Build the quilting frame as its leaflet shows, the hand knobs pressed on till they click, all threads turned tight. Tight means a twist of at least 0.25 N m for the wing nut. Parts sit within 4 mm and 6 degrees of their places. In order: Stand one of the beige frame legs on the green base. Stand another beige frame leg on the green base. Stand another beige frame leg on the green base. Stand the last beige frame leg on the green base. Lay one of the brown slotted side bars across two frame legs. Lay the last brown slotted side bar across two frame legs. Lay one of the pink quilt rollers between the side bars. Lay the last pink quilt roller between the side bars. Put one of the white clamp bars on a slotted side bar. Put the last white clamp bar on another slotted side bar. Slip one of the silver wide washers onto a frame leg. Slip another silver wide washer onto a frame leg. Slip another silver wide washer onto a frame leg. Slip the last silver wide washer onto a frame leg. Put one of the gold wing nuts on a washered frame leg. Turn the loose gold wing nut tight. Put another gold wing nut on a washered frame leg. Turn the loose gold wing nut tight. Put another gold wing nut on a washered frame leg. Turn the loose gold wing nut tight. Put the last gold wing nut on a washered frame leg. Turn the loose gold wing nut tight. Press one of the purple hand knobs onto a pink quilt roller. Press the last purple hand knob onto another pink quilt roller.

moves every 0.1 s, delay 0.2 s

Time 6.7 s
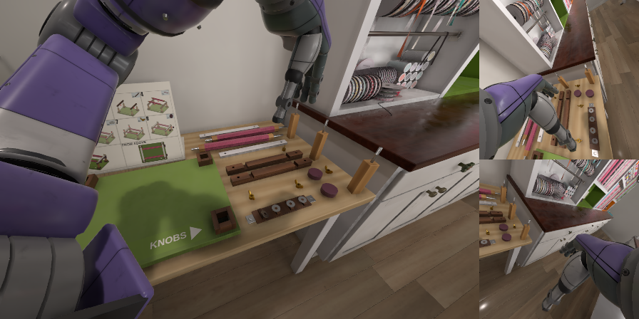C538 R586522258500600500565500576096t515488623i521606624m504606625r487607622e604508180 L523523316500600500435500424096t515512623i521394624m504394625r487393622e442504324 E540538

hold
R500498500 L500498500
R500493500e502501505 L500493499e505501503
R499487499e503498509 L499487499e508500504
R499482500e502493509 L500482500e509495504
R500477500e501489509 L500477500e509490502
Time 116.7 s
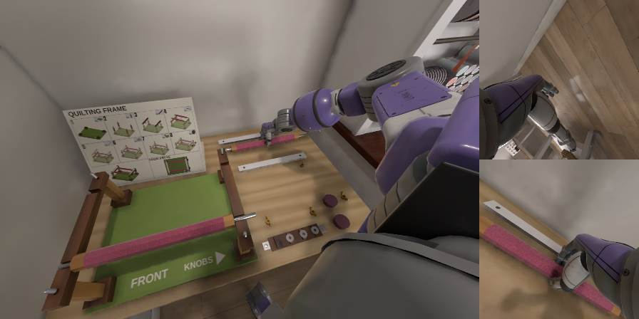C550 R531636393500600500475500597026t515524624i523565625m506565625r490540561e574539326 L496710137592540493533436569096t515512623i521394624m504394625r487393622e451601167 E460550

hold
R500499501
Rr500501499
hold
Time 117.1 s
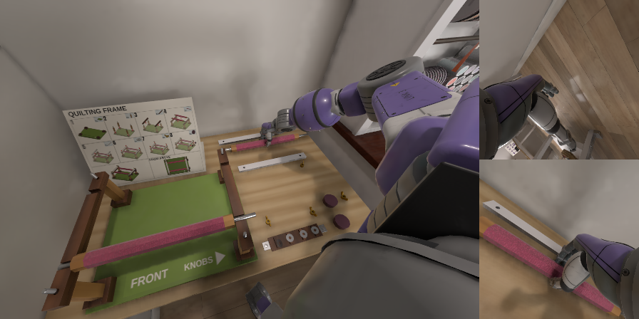C550 R531636394500600500475500597026t515524624i523565625m506565625r490541557e574539326 L496710137592540493533436569096t515512623i521394624m504394625r487393622e451601167 E460550

hold
R500484500
R500469499
R500455499
R499449498
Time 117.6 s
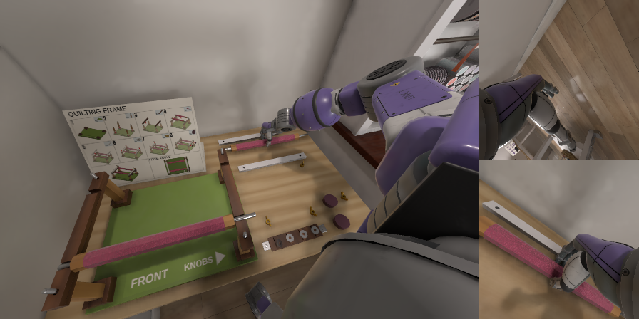C550 R531632394500600501475499597026t515524624i523565625m506565625r490542556e577536325 L496710137592540493533436569096t515512623i521394624m504394625r487393622e451601167 E460550

R492448494
R484452487
R473463478
R466472471
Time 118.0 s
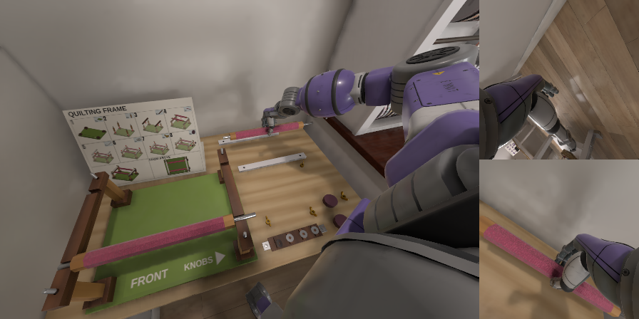C550 R529612392500600501475499597026t515524624i523565625m506565625r490542556e585531320 L496710137592540493533436569096t515512623i521394624m504394625r487393622e451601167 E460550

R461479467
R461482467
R460483467
R460483467
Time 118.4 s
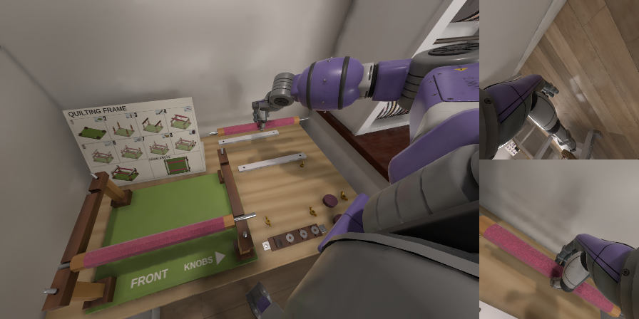C550 R518602382500600501475499597026t515524624i523565625m506565625r490542556e585530320 L496710137592540493533436569096t515512623i521394624m504394625r487393622e451601167 E460550

R460483467
R459482466e474490515
R460483466
R462483467
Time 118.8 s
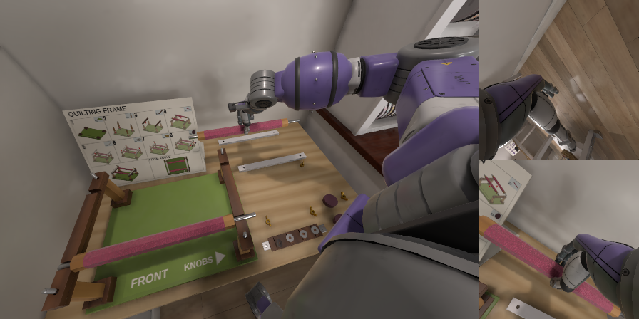C550 R499594366500600501475499597026t515524624i523565625m506565625r490542556e576528326 L496710137592540493533436569096t515512623i521394624m504394625r487393622e451601167 E460550

R461483466
R461482468
R461483467e457488511
R460483466e455486509 Le501500500
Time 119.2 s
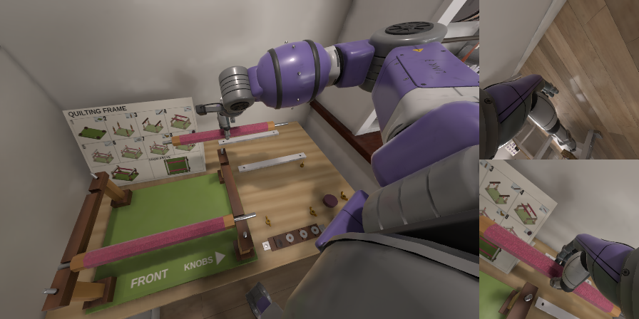C550 R483587353500600501475499597026t515524624i523565625m506565625r490542556e562524332 L496710137592540493533436569096t515512623i521394624m504394625r487393622e451601167 E460550

R461483467e454488507
R461483467e452490504
R461481467e451488500
R461482467e450483496
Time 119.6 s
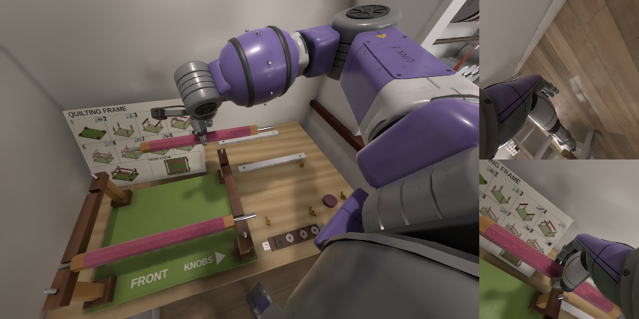C550 R469581341500600501475499597026t515524624i523565625m506565625r490542556e548520334 L496710137592539492533436569096t515512623i521394624m504394625r487393622e451601167 E460550

R461485467e449483492
R462489468e452488490
R467505472e456501490
R476525479e465513492
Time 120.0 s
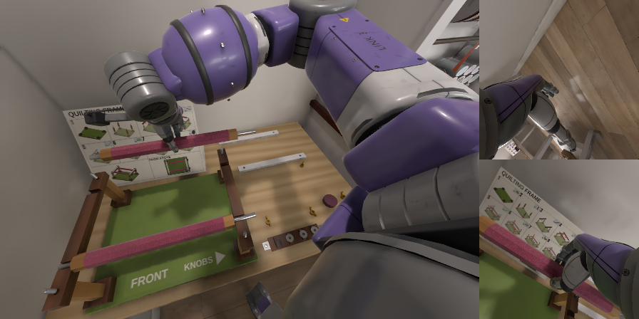C550 R450574325500600501475499597026t515524624i523565625m506565625r490542556e522514332 L496710137592540493533436569096t515512623i521394624m504394625r487393622e451601167 E460550

R487541489e477522496
R495545496e488524499
R500540500e496522501
R500527500e497516500
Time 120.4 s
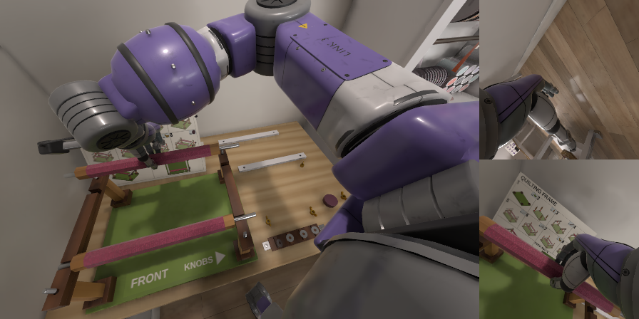C550 R442582318500600500475500597026t515524624i523565625m506565625r490542556e512518330 L496710137592540493533436569096t515512623i521394624m504394625r487393622e451601167 E460550

R500514500e497508499
hold
hold
R501499500
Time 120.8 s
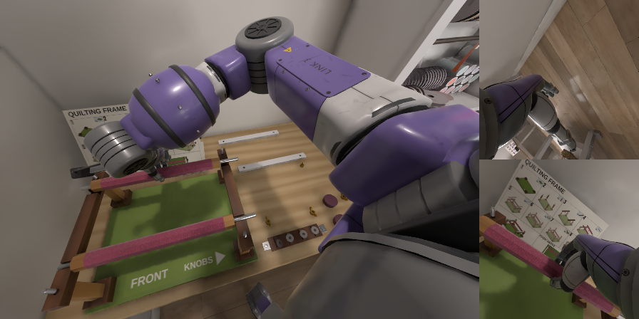C550 R441595318500600501475500597026t515524624i523565625m506565625r490542556e510525330 L496710137592540492533436569096t515512623i521394624m504394625r487393622e451601167 E460550

hold
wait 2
R500500500
R500503500t501525492i499488496r500501499
R500505500500499500500
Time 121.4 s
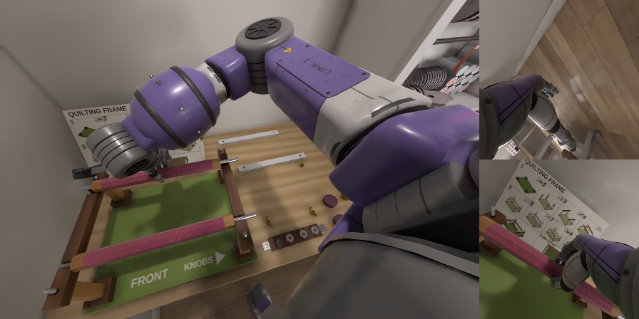C550 R442595318500600500475500597026t515524624i523565625m506565625r490542556e511525330 L496710137592540493533436569096t515512623i521394624m504394625r487393622e451601167 E460550

R500505499
R500505499500499499500
R500505499
R500505500
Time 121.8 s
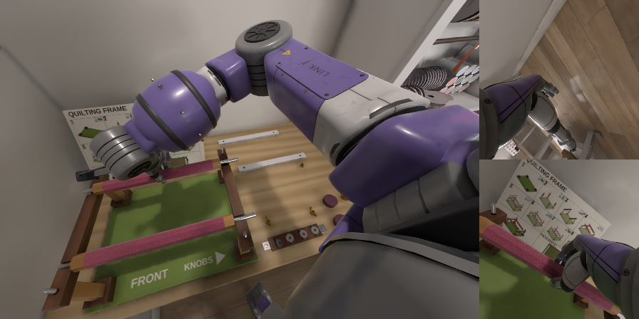C550 R442597318500600500474500596026t514524624i524565625m506565625r490543555e510526330 L496710137592540493533436569096t515512623i521394624m504394625r487393622e451601167 E460550

R500505500
R500506500
R500504500
R500502500
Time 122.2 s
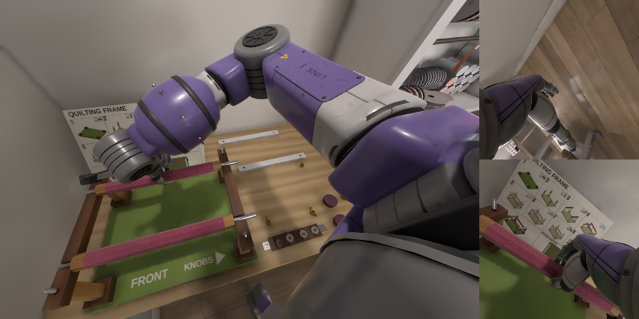C550 R442600318501600500473500596026t515524624i524565625m506565625r490543555e510528330 L496710137592540493533436569096t515512623i521394624m504394625r487393622e451601167 E460550

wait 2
Rt501513497i499494499m500494498
Rt499500500i500499500m500499500
R500499500t500499500i500501500m500501500
R500496500t500499500i500501500m500501500
R500486500t500499500i500502500m500502500
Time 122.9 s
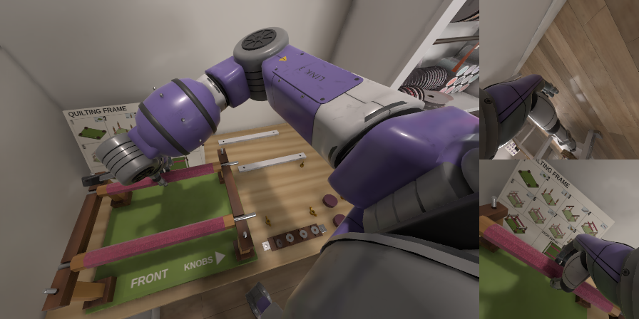C550 R442600318501600500473500596029t515522624i524566626m506566626r490543555e510528330 L496710137592540493533436569096t515512623i521394624m504394625r487393622e451601167 E460550

R501474501t500498500i500503500m500503500
R505465506t500493500i500509500m500509500r500498504e513478504
R511464513t500490500i500512500m500513500r500497506e520476505
R520479525t500493500r500498508e531485508
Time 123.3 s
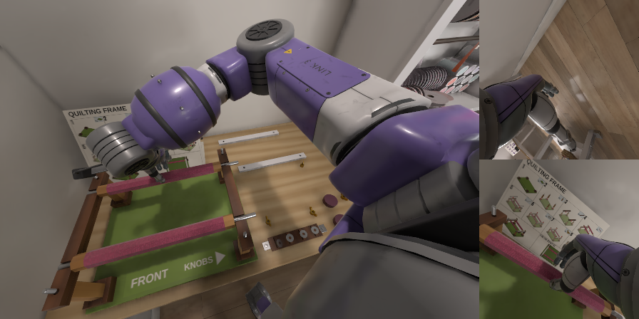C550 R442593318501600500473500596034t515521624i524569626m506569626r490543555e511526330 L496710137592540493533436569096t515512623i521394624m504394625r487393622e451601167 E460550

R528498535500500500500e541497510
R533509542i500502500r500500504e547504510
R533509541e546506507
R533510541e544506504
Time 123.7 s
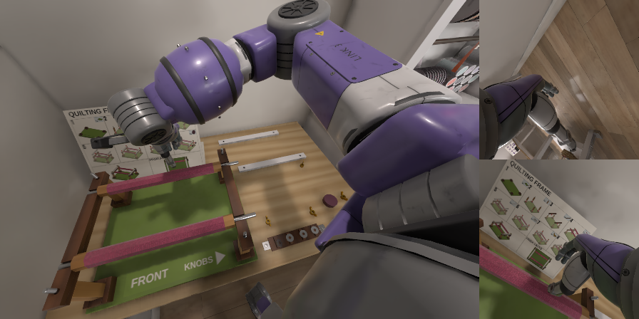C550 R453587332500600500473500596053t514512624i524580626m506581626r490540564e528520334 L496710137592539493533436569096t515512623i521394624m504394625r487393622e451601167 E460550

R533509541r500500501e542505501
R532509541e540505499
R533510542e538506497
R533510541e536506495
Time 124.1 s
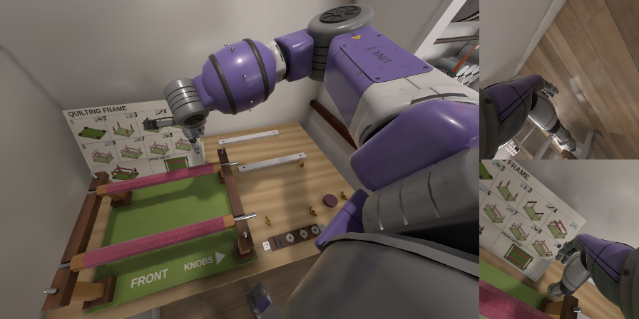C550 R466591349501600500473500596054t514512624i524581626m506581626r490540566e545522335 L496710137592540493533436569096t515512623i521394624m504394625r487393622e451600167 E460550

R533509542e532505494 Le502500502
R533509541e528505494
R533510541500501500500e525506494
R532507541e521504494
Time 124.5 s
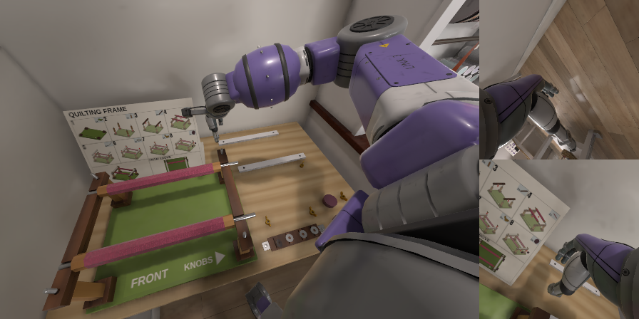C550 R480596366501600500473500596054t514512624i524581626m506581626r490540566e559525333 L496710137592539493533436569096t515512623i521394624m504394625r487393622e451601167 E460550

R533509541e518504494
R534510542e515506495
R532510540e511506496
R532513540e507505497
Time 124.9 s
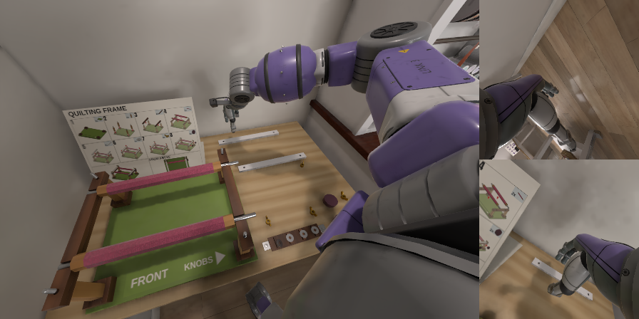C550 R492598381501600500474500596054t514512624i524581626m506581626r490540566e565526331 L496710137592540493533436569096t515512623i521394624m504394625r487393622e451601167 E460550

R531516539e500504500
R528526535
R523534529
R516541520
